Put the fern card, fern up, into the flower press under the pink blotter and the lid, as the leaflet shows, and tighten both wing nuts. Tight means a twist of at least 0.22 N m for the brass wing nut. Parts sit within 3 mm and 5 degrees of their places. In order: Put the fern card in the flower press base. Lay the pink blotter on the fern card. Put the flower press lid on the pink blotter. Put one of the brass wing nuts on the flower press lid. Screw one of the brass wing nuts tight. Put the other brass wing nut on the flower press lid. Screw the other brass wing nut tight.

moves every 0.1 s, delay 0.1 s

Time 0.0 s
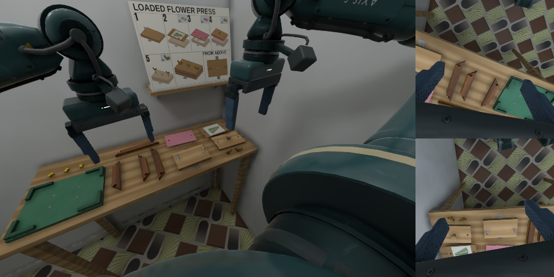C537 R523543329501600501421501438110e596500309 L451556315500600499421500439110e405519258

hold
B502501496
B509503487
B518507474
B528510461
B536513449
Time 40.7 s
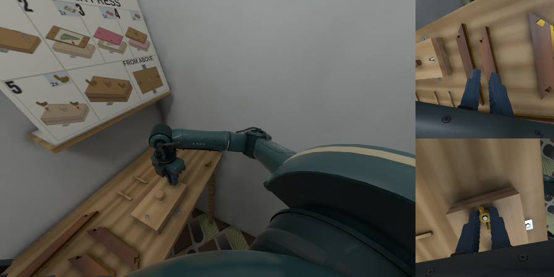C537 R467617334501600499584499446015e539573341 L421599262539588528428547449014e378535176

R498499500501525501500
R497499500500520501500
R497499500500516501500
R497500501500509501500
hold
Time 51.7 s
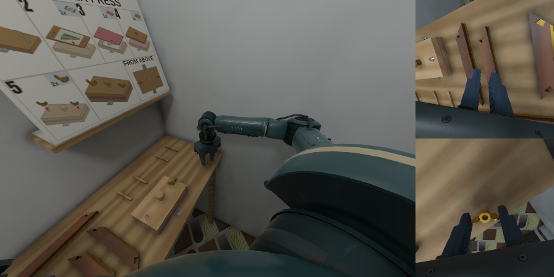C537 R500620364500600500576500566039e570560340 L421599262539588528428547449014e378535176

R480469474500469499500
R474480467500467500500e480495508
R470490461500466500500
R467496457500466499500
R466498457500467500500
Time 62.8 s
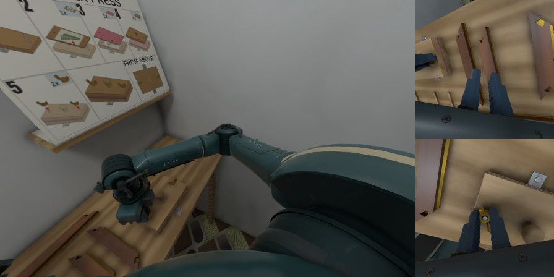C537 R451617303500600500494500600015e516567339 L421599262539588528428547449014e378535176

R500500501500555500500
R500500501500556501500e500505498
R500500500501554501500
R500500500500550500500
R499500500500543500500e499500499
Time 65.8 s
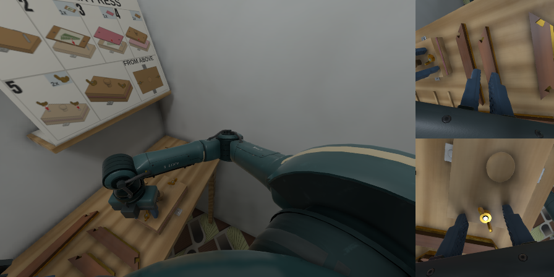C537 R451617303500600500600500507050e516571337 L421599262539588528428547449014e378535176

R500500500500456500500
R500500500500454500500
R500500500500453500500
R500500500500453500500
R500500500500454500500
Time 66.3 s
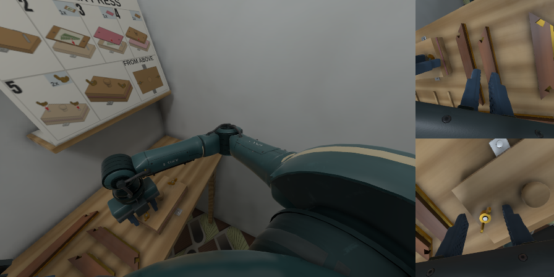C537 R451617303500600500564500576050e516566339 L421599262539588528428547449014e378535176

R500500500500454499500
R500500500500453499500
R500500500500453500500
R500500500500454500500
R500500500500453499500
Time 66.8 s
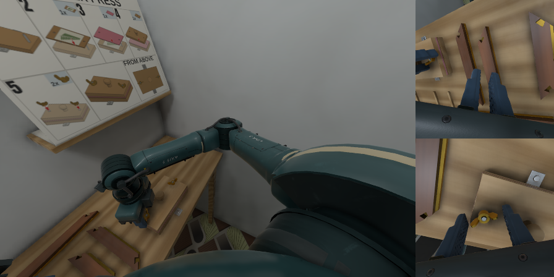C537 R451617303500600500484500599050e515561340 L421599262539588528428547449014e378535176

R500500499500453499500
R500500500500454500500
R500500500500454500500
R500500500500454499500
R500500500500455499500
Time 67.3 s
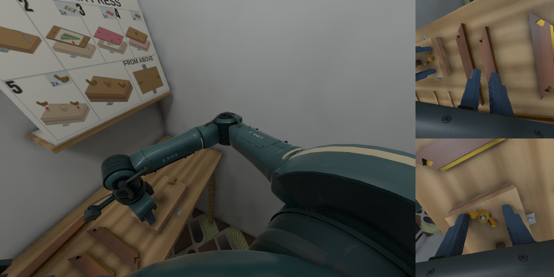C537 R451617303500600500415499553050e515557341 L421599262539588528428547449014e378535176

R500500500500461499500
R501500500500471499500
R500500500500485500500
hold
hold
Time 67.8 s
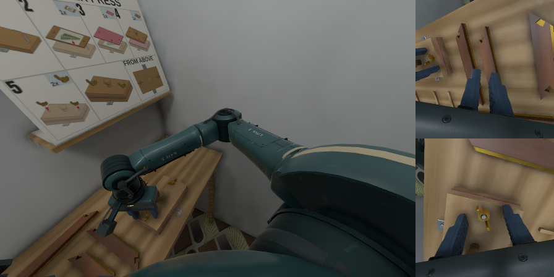C537 R451617303500600501400500495050e514555342 L421599262539588528428547449014e378535176

R500500500499500500460
R500500500499500500460
R500500500500501500461
hold
hold
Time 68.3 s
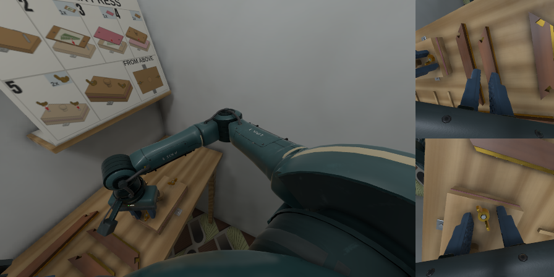C537 R451617303500600500400500495030e514555342 L421599262539588528428547449014e378535176

hold
hold
hold
R499499500500500500494
hold
R499499500500500500504
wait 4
R499499500500511501500
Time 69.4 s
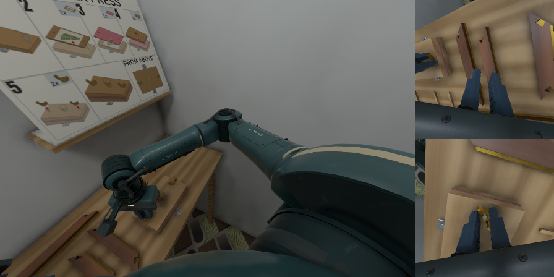C537 R452617303500600500400500495015e514555342 L421599262539588528428547449014e378535176

R499499500500522501500
R499499500500528501500
R498500500500529500500
R498500500500528501500
R498500500500529501500
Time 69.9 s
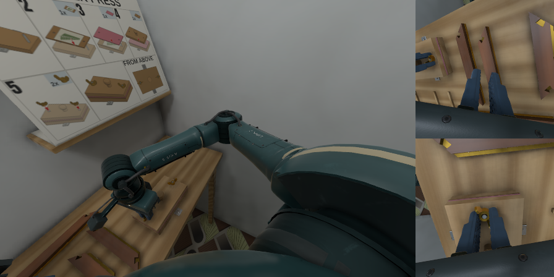C537 R452617303501600500407501536014e514556341 L421599262538588528428547449014e378535176

R498499500500529501500
R498499500500529501500
R498499500501530501500
R498499500501529501500
R498499500501522501500
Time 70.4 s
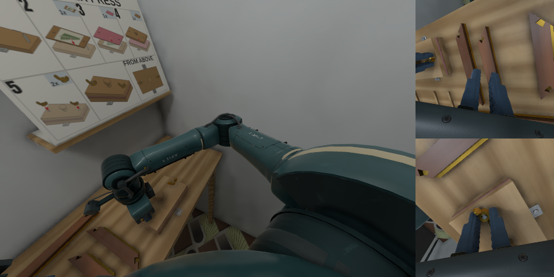C537 R452617303501600500436501577015e515559341 L421599262539588528428547449014e378535176

R500500500500498500500
hold
hold
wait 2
R500500500500500500512
hold
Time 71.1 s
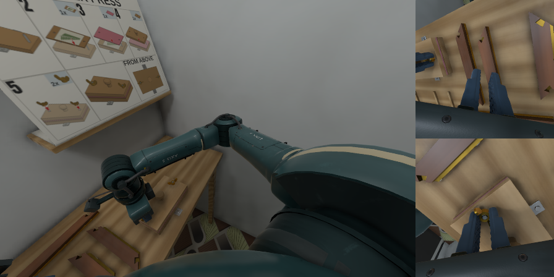C537 R452617303501600500438501578014e515559341 L421599262539588528428547449014e378535176

hold
hold
R500499500500500500526
R501492500
R501481501500500501500
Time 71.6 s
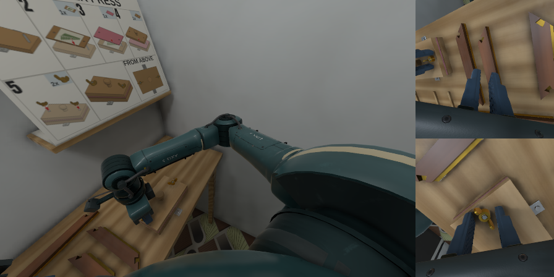C537 R452617303501600500438501578035e515559341 L421599262539588528428547449014e378535176

R506472506
R513468512
R520467518
R525467523
R525471523
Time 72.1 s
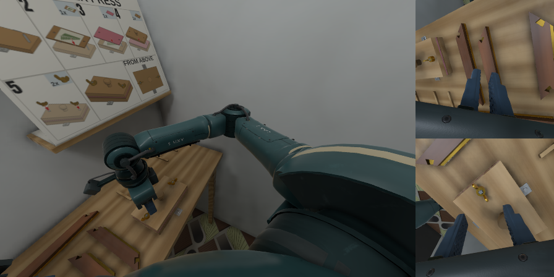C537 R457602308500600500438500578052e521552345 L421599262539588528428548449014e378535176

R522475521
R514485513
R505494505
hold
hold
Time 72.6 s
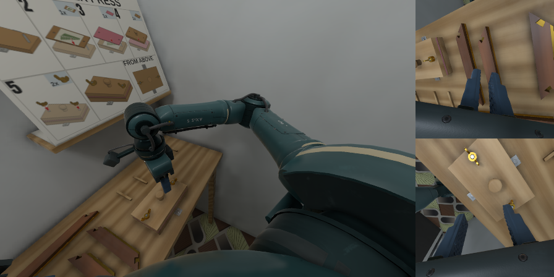C537 R466592316499600500438500578052e532546347 L421599262539588528428547449014e378535176

hold
hold
hold
hold
hold
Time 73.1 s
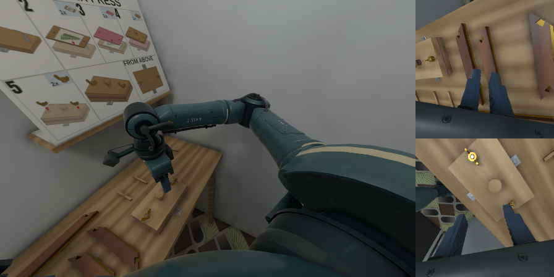C537 R466592316500600500438500578052e532546347 L421599262539588528428547449014e378535176

hold
hold
hold
hold
hold
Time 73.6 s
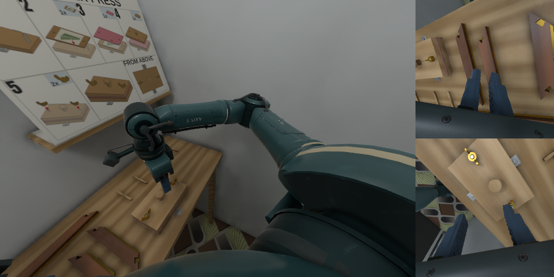C537 R466592316500600500438500578052e532546347 L421599262539588528428547449014e378535176

done
